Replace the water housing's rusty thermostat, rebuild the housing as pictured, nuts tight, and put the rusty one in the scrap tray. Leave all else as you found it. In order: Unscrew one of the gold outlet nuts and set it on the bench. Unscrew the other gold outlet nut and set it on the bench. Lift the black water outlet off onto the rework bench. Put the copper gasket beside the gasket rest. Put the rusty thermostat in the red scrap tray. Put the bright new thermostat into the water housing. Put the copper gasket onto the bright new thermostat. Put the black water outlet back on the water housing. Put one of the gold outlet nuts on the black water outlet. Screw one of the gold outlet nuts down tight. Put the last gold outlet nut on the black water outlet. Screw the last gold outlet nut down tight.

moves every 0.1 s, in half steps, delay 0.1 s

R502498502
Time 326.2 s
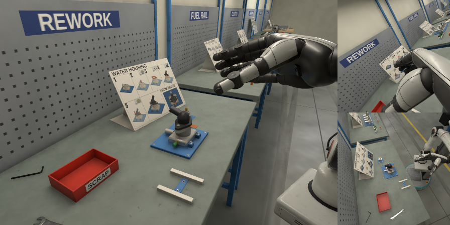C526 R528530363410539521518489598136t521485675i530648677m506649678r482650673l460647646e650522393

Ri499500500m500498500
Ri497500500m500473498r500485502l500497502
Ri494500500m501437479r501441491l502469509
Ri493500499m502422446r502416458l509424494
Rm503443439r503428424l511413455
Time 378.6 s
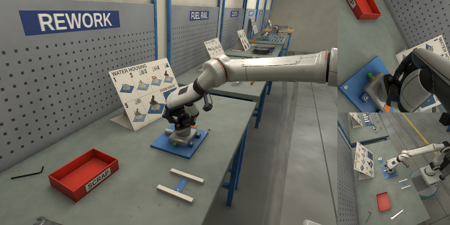C526 R513605443510593535405499531002t523550654i526585656m509561606r486557594l470555585e621535353

R488502467i500497500
R476504485i500495499
R470500507i500495499
R482498521i500498499
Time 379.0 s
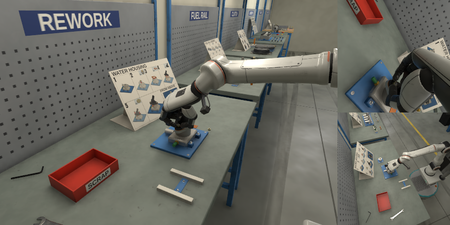C526 R509605438511593534405500531003t525549654i525585657m509561606r486557594l470555585e620535352

R503498529i500499500
R511498537t497503500i500501500
R515500538t493504500
R528500515t495506499
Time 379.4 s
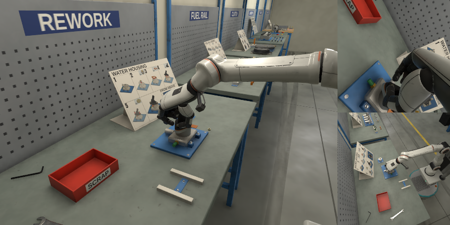C526 R508605442511593534405500531007t527545656i525584657m509561606r486557594l470555585e617536355

R536500493t499503499
R524500480t501500500i500499500
R503500474
R493500470
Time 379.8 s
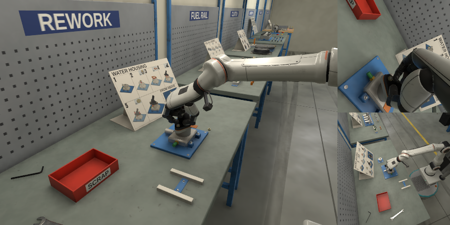C526 R513605442510593535405499531003t524550655i525586657m509561606r486557594l470555585e621535352

R492504468
R496504477i501495498
hold
R505498497i501494497
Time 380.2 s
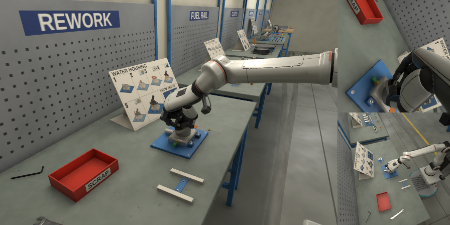C526 R511605438511593534405500531004t524549655i525588658m509561606r486557594l470555585e621535351

Ri501493497
Ri501492496
R500498502
R482498507i501492496
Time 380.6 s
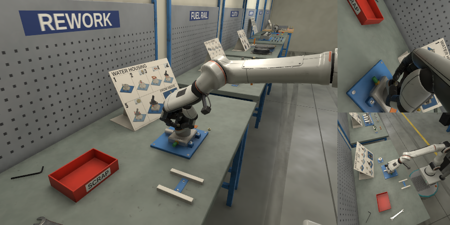C526 R511605437511593534405500531004t524549655i525587658m509561606r486557594l470555585e621535352

R473496515i501493497
R486496522i500499500
R503498529i499503502
R510500534t498504498i499504502
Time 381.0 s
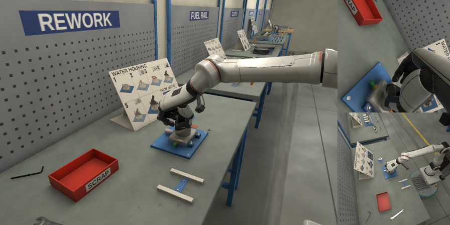C526 R507605440511593534405500531004t526545656i526580654m509561606r486557594l470555585e617536354

R515500529t498506497
R529502510
R536498491t500502499i500501500
R520500479t501499501m499500500
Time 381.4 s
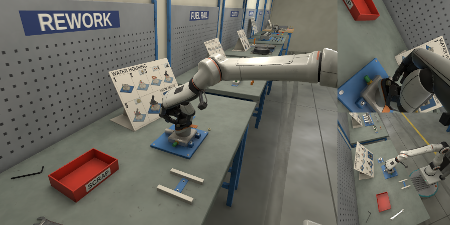C526 R511605444511593535405500530001t523550654i525584656m509562606r486557594l470555585e620535354

R501500474
R492500468
R488504469i501497499
R476504487
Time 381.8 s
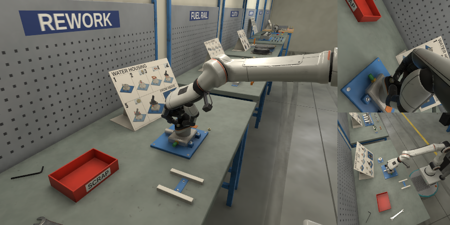C526 R511604439510593534405499531005t524549655i525588658m508562606r486557594l470555585e621535352

R470500508i501495499
R484498521i501498500
R503498529i500499500
R511498537i500501500
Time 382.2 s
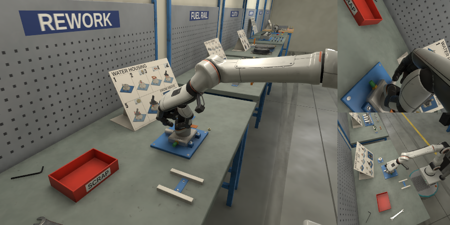C526 R507605439511593534405500531006t527546655i526584657m508561606r486557594l470555585e617536354

R518500536t494505499
R528502514t497506498
R534500490
R522500480t501500500
